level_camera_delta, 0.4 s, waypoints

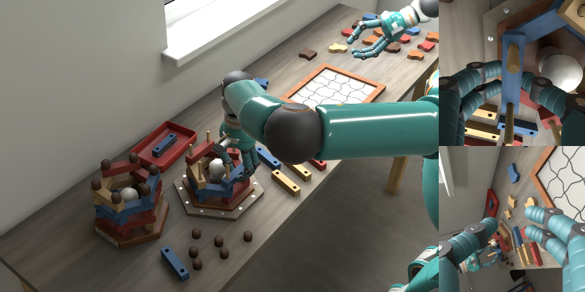R 385 727 1297, -86 51 -8, 51 86 5, 28, tips 0 -23 146, 12 22 147, -12 22 147. L 37 827 882, 0 100 -2, -78 1 63, 14, tips 0 16 144, 12 -15 146, -12 -15 146. Base. Camera 924, 0 65 76, 100 0 0

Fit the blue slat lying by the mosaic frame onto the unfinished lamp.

R500500500t500500500i500500500m500500500 L500509500500500500502t500502500i500498500m500498500 B500500500
